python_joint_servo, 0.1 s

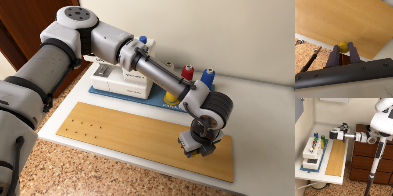R joints -31 93 106 121 -84 -75 -145, 599 -192 70, 0 0 -100, 81 -59 0, 25. Torso joints 661. Base. Camera 342 -194 588, 54 37 -76, 55 -83 -1
arm.servo_j([-0.534, 1.627, 1.849, 2.110, -1.474, -1.307, -2.523])
arm.gripper.move(0.025)
torso.move(0.661)
base.move(0.000, 0.000, 0.000)

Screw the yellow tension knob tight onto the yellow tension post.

arm.servo_j([-0.628, 1.704, 1.751, 2.153, -1.584, -1.352, -2.567])
arm.gripper.move(0.019)
